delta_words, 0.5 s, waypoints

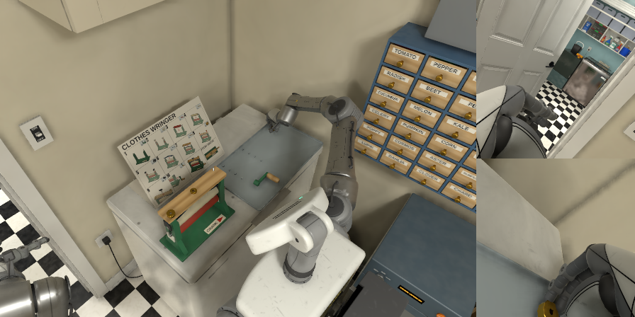R 192 1100 1251, 16 95 25, -47 -15 87, 19, tips 15 31 134, 26 67 135, 7 66 135, -11 43 68. L -545 748 414, 1 44 90, 100 -7 3, 104, tips 9 10 133, 25 -112 135, 6 -113 135, -11 -113 131. Base. Camera 1124, 1 73 68, 100 -1 0

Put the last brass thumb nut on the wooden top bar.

R left 1 up 14 away 1 tipaway 0 close 15t502519494i499492497m500492497r500501494 L away 2m500500500 B500500500
